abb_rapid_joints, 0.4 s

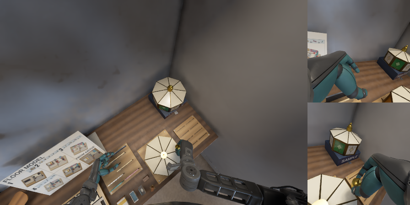R joints -16 46 -62 132 144 84 -72, 225 -149 982, 12 14 -98, 86 -50 4, 12, tips 16 26 125, 16 61 125, 6 45 63, -10 43 56. L joints -37 73 -48 124 98 42 1, 200 215 988, 27 -69 -67, -93 -36 0, 32, tips 15 -14 124, 15 -79 126, 6 -44 74, -10 -40 66. Torso joints 680. Base. Head -7 69. Camera 216 -7 1739, 36 -4 -93, -12 -99 0
T_ROB_R: MoveAbsJ [-16.3,45.8,-62.0,131.9,143.9,83.9,-71.8], vmax, fine, tool0;
T_ROB_R: g_MoveTo 12.3;
T_ROB_R: Set_thumb [16.0,25.7,124.6];
T_ROB_R: Set_index [16.5,61.0,125.3];
T_ROB_R: Set_middle [6.4,45.0,63.0];
T_ROB_R: Set_ring [-9.9,43.4,55.8];
T_ROB_L: MoveAbsJ [-37.1,73.0,-48.4,123.8,98.3,42.2,1.3], vmax, fine, tool0;
T_ROB_L: g_MoveTo 32.4;
T_ROB_L: Set_thumb [14.8,-14.2,124.4];
T_ROB_L: Set_index [15.1,-79.2,125.7];
T_ROB_L: Set_middle [6.3,-44.0,74.5];
T_ROB_L: Set_ring [-9.8,-40.0,65.9];
Set_torso [680.3];
Set_base [0.0,0.0,0.0];
Set_head [-6.8,68.7];

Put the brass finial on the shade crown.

T_ROB_R: MoveAbsJ [-18.7,25.7,-66.8,123.9,132.1,99.0,-68.9], vmax, fine, tool0;
T_ROB_R: g_MoveTo 0.0;
T_ROB_R: Set_thumb [18.3,43.7,119.6];
T_ROB_R: Set_index [18.3,43.5,118.5];
T_ROB_R: Set_ring [-9.9,43.5,55.8];
T_ROB_L: MoveAbsJ [-37.1,72.9,-48.4,123.8,98.2,42.1,1.3], vmax, fine, tool0;
T_ROB_L: Set_thumb [14.9,-13.8,124.4];
T_ROB_L: Set_index [15.2,-79.4,125.7];
T_ROB_L: Set_middle [6.3,-44.0,74.6];
T_ROB_L: Set_ring [-9.9,-39.9,65.5];
